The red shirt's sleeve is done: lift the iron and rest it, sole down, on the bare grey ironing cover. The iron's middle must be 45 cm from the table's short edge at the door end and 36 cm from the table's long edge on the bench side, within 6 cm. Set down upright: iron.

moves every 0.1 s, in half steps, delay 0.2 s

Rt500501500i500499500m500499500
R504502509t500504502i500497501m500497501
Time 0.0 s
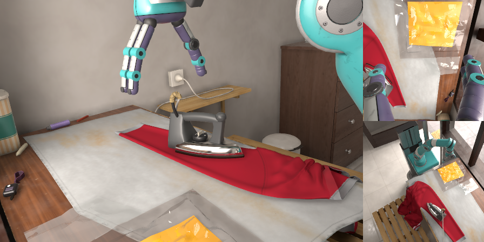C519 R492522361500600500421500439106t500437622i510562623m490562623e542503340

R509504522501498502500t500517505i500487504m500487504
R520510541504496505500t500504500i500496500m500496500
R529514562508496508500t500500498i500498499m500498499
R534518579509494511500t500496497i500502498m500502498
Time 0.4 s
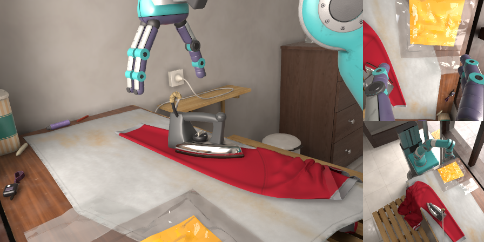C519 R494523365499600501422500438093t500447626i510555626m490555626e545502341

R538522593512492512500t500501498i500499498m500499498
R540524598515490515500t500503499i500497499m500497499
R543524599516490517500t500505499i500496499m500496499
R543526599517488519500t500504500i500495500m500495500
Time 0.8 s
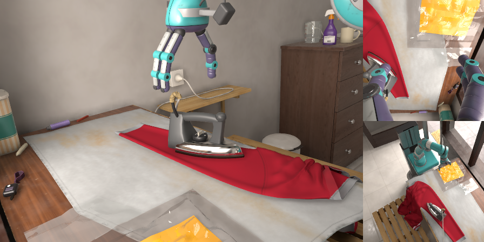C519 R502528384490599508426497433094t500445622i510554623m490554623e555498342

R541528600519488518500t500504500i500494500m500494500
R538528599521488519500t500509500i500495500m500495500
R538528599519488520500t500509500i500494500m500494500
R537530602519486520500t500508500i500495500m500495500
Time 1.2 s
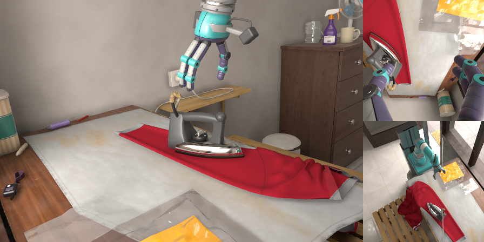C519 R510534404475595518432496427083t500451622i510548623m490548623e563497344

R535534602519486520500t500506500i500494500m500494500
R533536601521488517500t500506500i500495500m500495500
R530538600519488518500t500506500i500495500m500495500
R526540602519488518500i500495500m500495500
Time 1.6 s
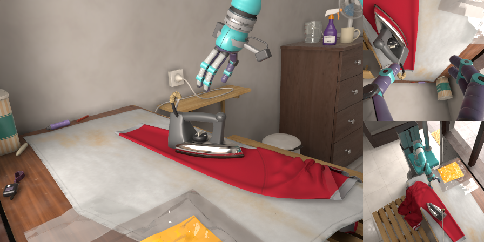C519 R517540425460588526440496420068t500460622i510542623m490542623e566498350

R522544602518490516500t500499500i500495500m500495500
R514548598514490513500t500499500i500495500m500495500
R505552593512490512500t500500499i500497500m500497500
R495552580511494510500t500502500
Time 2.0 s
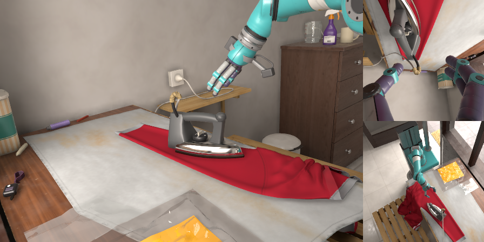C519 R521549446448579532446498416060t500462622i510537623m490537623e567505364

R486550563509496507500t500502500i500497500m500497500
R480540544t500511499i500491499m500491499
R481532526t500501500i500499500m500499500
R486518513i500502500m500502500
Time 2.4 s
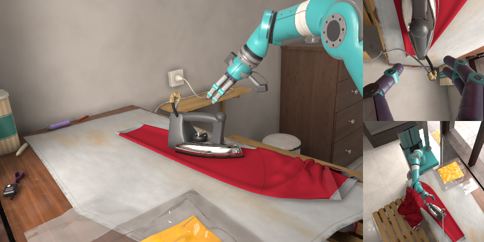C519 R519559460443575534449500414053t500465622i510533623m490533623e566514376

hold
hold
hold
R500502500t500501500i500499500m500499500
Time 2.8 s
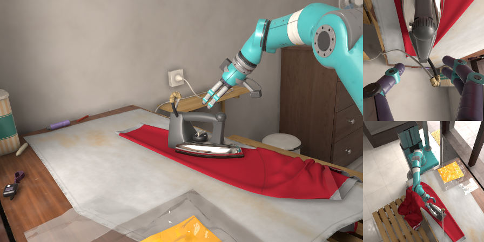C519 R517561461443574534449500414055t500465622i510534623m490534623e565516378

R495510504t500504500i500497500m500497500
R488520507t500512498i500491499m500491499
R481532511t500505500i500496500m500496500
R476540515t500498500i500501500m500501500
R472546516501500502500t500495501i500503501m500503501
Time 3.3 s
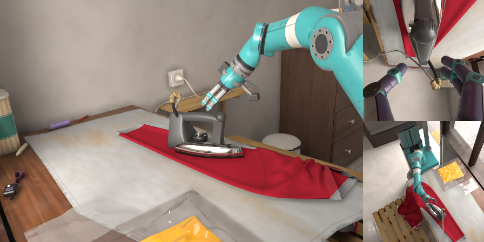C519 R515565463443575534449500414042t500472621i510529622m490529622e563518380

R472548516t500500501i500500501m500500501
R476546515t500508500i500494500m500494500
R478542514t500503500i500497500m500497500
R481534511t500505500i500495500m500495500
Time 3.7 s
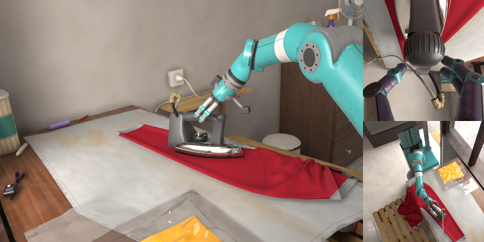C519 R510574466442574534449500414044t500471622i510530623m490530623e560524384

R488522507500500500500t500506499i500496499m500496499
R495510504t500518495i500487497m500487497
Rt500505499i500496499m500496499
Rt500496501i500500501m500500501
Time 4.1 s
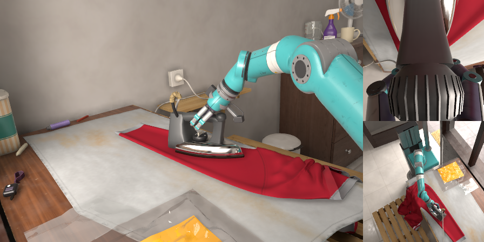C519 R507580468442574534449500414029t500480621i510523622m490523622e558528386

R500500500t500498503i500499502m500499502
Rt500502501i500497501m500497501
Rt500504500
Rt500505500i500495500m500495500
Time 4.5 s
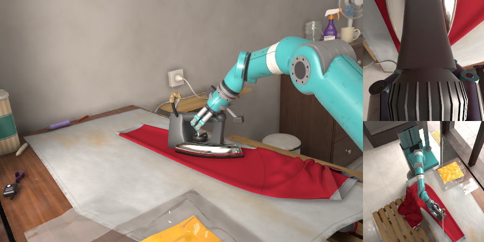C519 R507580468442574534449500414024t500481622i510520623m490520623e558529386

Rt500505500i500495500m500495500
Ri500495500m500495500
Rt500505500i500495500m500495500
Rt500505500i500495500m500495500
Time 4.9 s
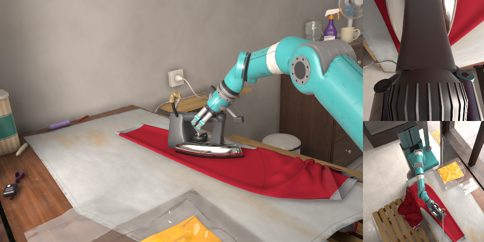C519 R507580468442574534449500414014t500486622i510515623m490515623e558529386

Rt500505500i500495500m500495500
Rt500505500i500495500m500495500
Rt500505500i500495500m500499500
Rt500499500i500495500
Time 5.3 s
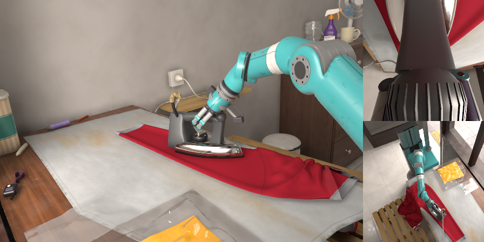C519 R507580468442574534449500414004t500492622i510509623m490510624e558529386

Rt500501500m500498499
Rt500512494i500492496m500488495
Rt500523485i500484490m500480490
Rt500529478i500479486m500474485
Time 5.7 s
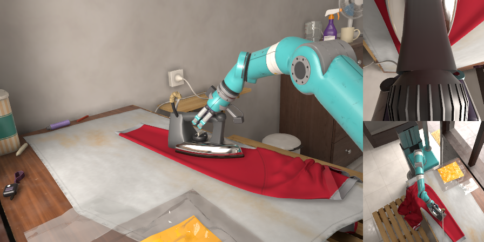C519 R507580468442574534449500414000t500494622i510504623m490509623e558529386

Rt500524481i500482488
Rt500519486i500484491m500479488
Ri500490494
Rt500516488i500492496
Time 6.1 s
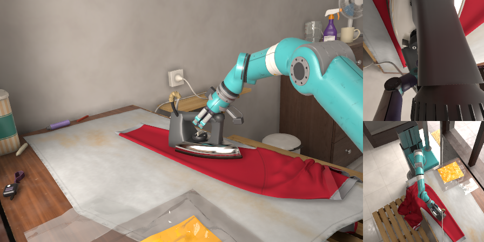C519 R506581468442574534449500414000t500505616i510495617m490503621e558529386

hold
R502492499t500517487i500491495m500480488
R501480497
R501466497i500490494
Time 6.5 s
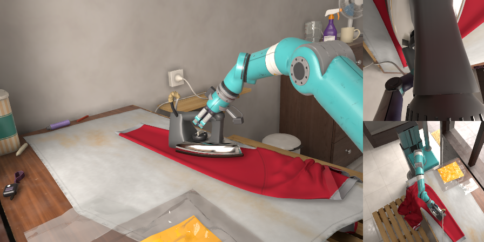C519 R506580468442574534449500414000t500505616i510495618m490503621e558529386

R495444493501500502500m500479487
R486428487502500504500
R460430474502500506500
R435444460505500507500t500517487i500490495
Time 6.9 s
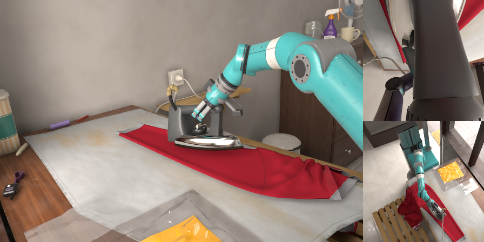C519 R505571467442574534449500414000t500505616i510495618m490502621e558527385

R418464452
R412476448502500506500
R412488448t500518486i500489493
R412494448m500479487
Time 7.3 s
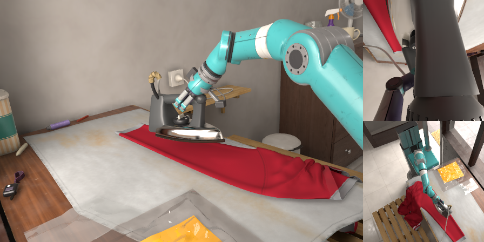C519 R489563458440571536449500414000t500505616i510496619m490502621e552522378

R412496448
R412500448
R413510450i500489494m500478486
R418522452
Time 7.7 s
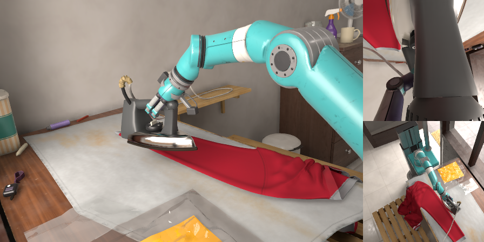C519 R470564448439571536449500414000t500506616i510495618m490502621e543522373

R435540460
R452552470t500518486i500488493m500478486
R476554484m500478486
R491546495t500518488i500487493m500479487
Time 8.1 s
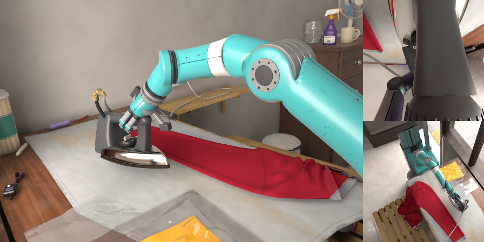C519 R456573440439571536449500414000t500507616i510494618m490499620e535527371

R501532497t500517488
R501520497i500487493
R501510497t500517487i500487492m500479487
R502504499i500486492m500479486
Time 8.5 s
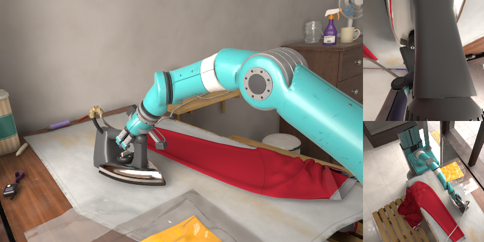C519 R454581439439571536449500414000t500509616i510493619m490498620e533529372

R504500498
hold
Rt500518486
hold
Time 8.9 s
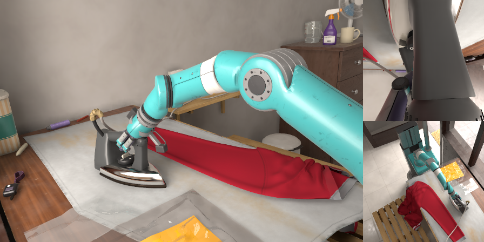C519 R454582439439571536449500414000t500509617i510492619m490497620e533529372

R498502501t500515489i500490494m500485491
R498500501t500505497i500496498m500495497
R500498500t500499500i500501500m500501500
R500496500t500498499i500502500m500502500
R500494500t500497499i500502499m500502499
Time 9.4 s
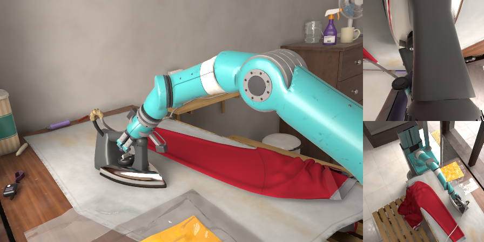C519 R454582439440571536449500414000t500508618i510493620m490497621e533529372

R498494501t500496500i500503500m500503500
R500492500t500483503i500517502m500514501
R500490500t500469504i500528503m500520502
R500488500t500454504i500537504m500526503
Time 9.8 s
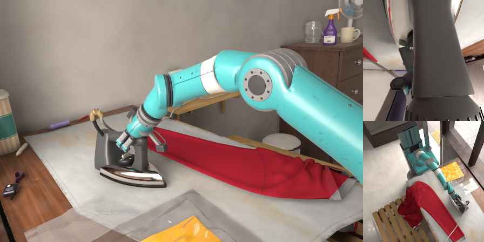C519 R454582439439571536449500414000t500507616i510495619m490500620e533529372

R506478498t500449503i500540505m500537505
R510474493t500472501i500527502m500531501
R518456490t500491501m500519500
R526438484
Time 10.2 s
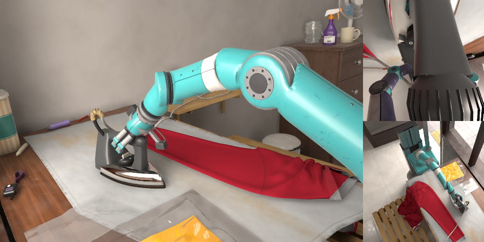C519 R455579439439570536449500414052t500462620i510530623m490527624e534527371

R536426478t500503501m500502500
R542422475t500501501
R545422472
R546428471
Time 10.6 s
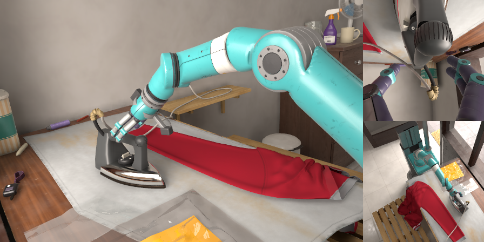C519 R461566435439570536449500414066t500459622i510540623m490541623e541516365

R544438475
R538450477
R528466484
R519478489
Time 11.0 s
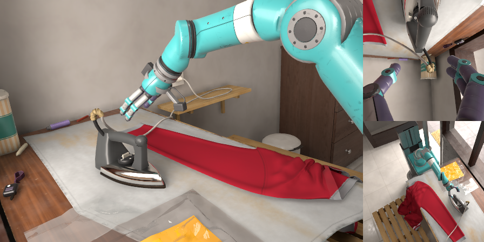C519 R470551430439570536449500414067t500459623i510540623m490540623e548507358

R511490495
R504496498
hold
hold
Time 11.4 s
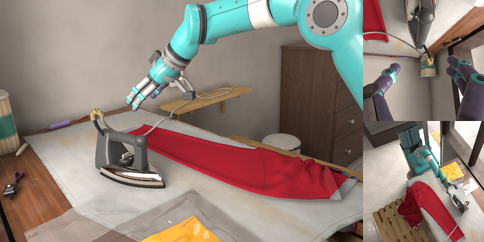C519 R474547427439570536449500414067t500459623i510540623m490540623e551505356

hold
hold
hold
hold
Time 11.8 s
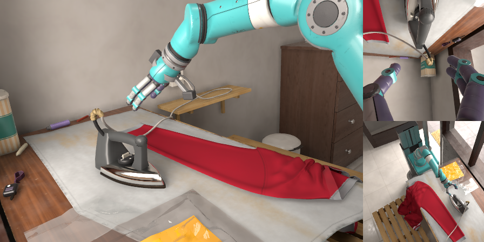C519 R474547427439570536449500414067t500459623i510540623m490540623e551505357

hold
hold
hold
hold
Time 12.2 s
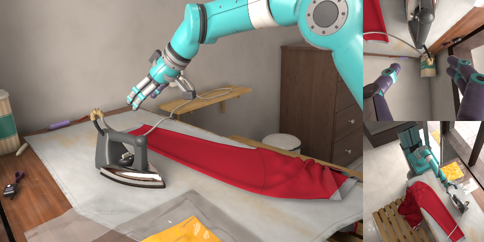C519 R474547427439571536449500414067t500459623i510540623m490540623e551505357

done
